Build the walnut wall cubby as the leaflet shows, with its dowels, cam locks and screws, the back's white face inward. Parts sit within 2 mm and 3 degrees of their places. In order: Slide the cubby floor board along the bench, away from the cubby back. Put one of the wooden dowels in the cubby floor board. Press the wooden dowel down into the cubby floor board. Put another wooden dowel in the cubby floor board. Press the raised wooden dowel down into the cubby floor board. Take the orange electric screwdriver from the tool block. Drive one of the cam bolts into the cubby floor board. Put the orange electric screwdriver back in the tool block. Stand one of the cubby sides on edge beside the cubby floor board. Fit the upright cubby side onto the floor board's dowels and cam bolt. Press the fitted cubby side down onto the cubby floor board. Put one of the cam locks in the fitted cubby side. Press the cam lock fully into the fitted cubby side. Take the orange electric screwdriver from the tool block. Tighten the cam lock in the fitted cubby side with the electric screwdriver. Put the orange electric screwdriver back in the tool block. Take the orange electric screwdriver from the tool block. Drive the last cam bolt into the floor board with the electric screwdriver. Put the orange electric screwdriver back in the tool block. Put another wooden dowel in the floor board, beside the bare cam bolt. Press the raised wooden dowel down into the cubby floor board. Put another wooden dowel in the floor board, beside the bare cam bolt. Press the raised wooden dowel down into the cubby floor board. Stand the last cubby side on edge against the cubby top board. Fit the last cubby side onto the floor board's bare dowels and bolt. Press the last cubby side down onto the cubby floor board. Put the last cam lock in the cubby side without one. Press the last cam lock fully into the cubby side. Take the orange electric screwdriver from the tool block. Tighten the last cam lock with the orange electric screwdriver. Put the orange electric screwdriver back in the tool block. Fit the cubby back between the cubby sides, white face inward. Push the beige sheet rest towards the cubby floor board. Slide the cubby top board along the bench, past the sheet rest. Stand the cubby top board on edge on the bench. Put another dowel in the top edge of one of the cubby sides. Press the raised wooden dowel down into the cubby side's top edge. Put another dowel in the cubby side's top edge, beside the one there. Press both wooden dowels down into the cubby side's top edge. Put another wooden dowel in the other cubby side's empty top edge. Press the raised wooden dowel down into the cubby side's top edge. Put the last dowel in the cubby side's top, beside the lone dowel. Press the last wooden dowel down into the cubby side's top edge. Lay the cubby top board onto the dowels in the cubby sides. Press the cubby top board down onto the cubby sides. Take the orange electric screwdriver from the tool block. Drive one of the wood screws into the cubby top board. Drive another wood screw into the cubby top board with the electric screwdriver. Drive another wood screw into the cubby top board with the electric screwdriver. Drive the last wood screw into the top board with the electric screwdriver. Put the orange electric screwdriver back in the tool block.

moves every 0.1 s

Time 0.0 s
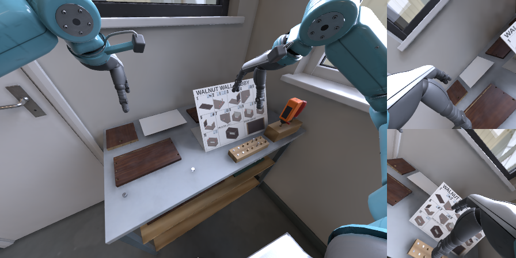C542 R542550345500600500462500593096t515488623i521606624m504606625e611539303 L450546336500600500538500407096t515512623i521394624m504394625e407522267 E478542

hold
E491502
E468505
E436511
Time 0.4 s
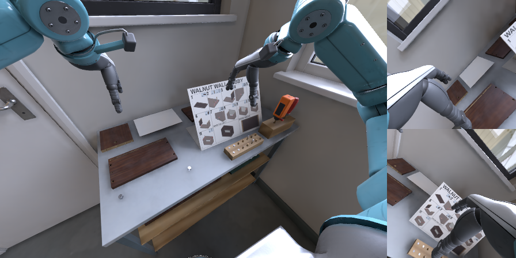C543 R537549347500600500459500591096t515488623i521606624m504606625e608539308 L446546334500600500541500409096t515512623i521394624m504394625e405522263 E476542

E403517
E377521
E363524
E363524
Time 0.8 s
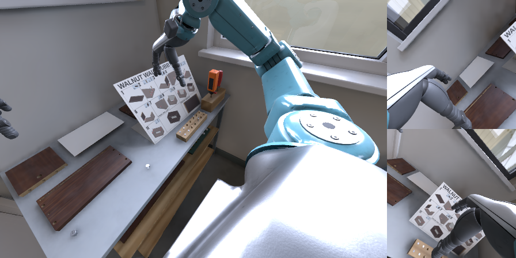C548 R471548350500600500417500556096t515488623i521606624m504606625e551537354 L400544291500600500583500444096t515512623i521394624m504394625e402520209 E444548

E377521
E403516
E438510
hold
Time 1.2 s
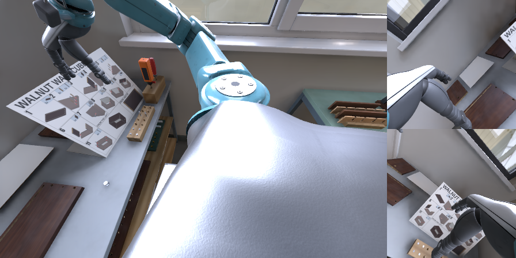C552 R426546329500600500402500519096t515488623i521606624m504606625e499536364 L384543247500600500598500481096t515512623i521394624m504394625e418519173 E421552

hold
hold
hold
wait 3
E509500
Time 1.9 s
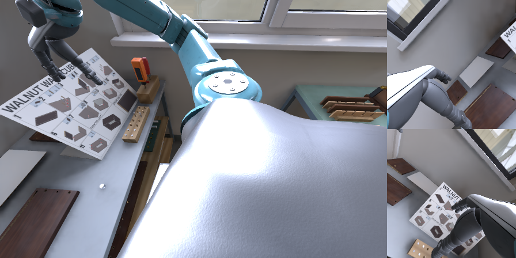C552 R424546328500600500401500517096t515488623i521606624m504606625e496536364 L384543244500600500599500483096t515512623i521394624m504394625e420519171 E420552

E526498
E551496
E578494
E605492
